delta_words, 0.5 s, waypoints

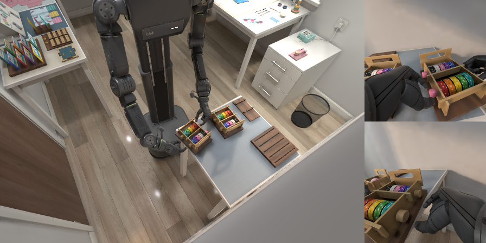R 9 972 465, 57 64 52, 67 0 -74, 21, tips 13 16 105, 13 62 105, 5 36 63, -8 34 56, -17 33 50. L 106 935 593, -41 82 -40, -69 0 72, 14, tips 12 -21 105, 13 -58 105, 6 -37 61, -8 -33 54, -18 -32 49. Base. Camera 986, 1 84 54, 100 -1 0

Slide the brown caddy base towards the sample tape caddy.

R right 15 away 20 cw 4 close 1t500500500i500500500m500500500r500500500l500501500 L right 41 up 99 away 37 close 1t500500500i500500500m500500501r500500501l500499501 B500500500
